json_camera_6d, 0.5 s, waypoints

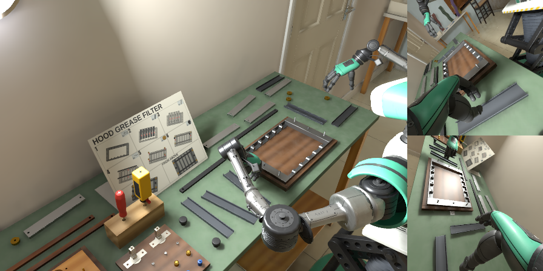R 615 -214 1607, -1 78 62, -99 7 -11, 96, tips 15 -12 123, 21 106 124, 4 106 125, -13 107 122, -28 104 102. L 172 161 1321, -2 79 62, -77 39 -51, 16, tips 15 -32 125, 24 -62 125, 6 -62 125, -10 -40 66, -22 -39 59. Base. Camera 991, 1 -78 -62
{"right": {"position": [0.615, -0.214, 1.607], "rotation": [0.127, 0.620, -0.774, -0.992, 0.069, -0.108], "gripper": 0.096, "thumb": [0.015, -0.012, 0.123], "index": [0.021, 0.106, 0.124], "middle": [0.004, 0.106, 0.125], "ring": [-0.013, 0.107, 0.122], "little": [-0.028, 0.104, 0.102]}, "left": {"position": [0.172, 0.161, 1.321], "rotation": [0.640, 0.483, -0.597, -0.768, 0.385, -0.512], "gripper": 0.016, "thumb": [0.015, -0.032, 0.125], "index": [0.024, -0.062, 0.125], "middle": [0.006, -0.062, 0.125], "ring": [-0.010, -0.040, 0.066], "little": [-0.022, -0.039, 0.059]}, "base": [0.000, 0.000, 0.000]}

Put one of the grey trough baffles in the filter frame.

{"right": {"position": [0.615, -0.214, 1.607], "rotation": [0.127, 0.620, -0.774, -0.992, 0.069, -0.108], "gripper": 0.096, "thumb": [0.015, -0.012, 0.123], "index": [0.021, 0.106, 0.124], "middle": [0.004, 0.106, 0.125], "ring": [-0.013, 0.107, 0.122], "little": [-0.028, 0.104, 0.102]}, "left": {"position": [0.171, 0.185, 1.340], "rotation": [0.641, 0.482, -0.597, -0.767, 0.386, -0.512], "gripper": 0.016, "thumb": [0.015, -0.031, 0.125], "index": [0.024, -0.062, 0.125], "middle": [0.006, -0.062, 0.125], "ring": [-0.010, -0.040, 0.066], "little": [-0.021, -0.040, 0.059]}, "base": [0.000, 0.000, 0.000]}
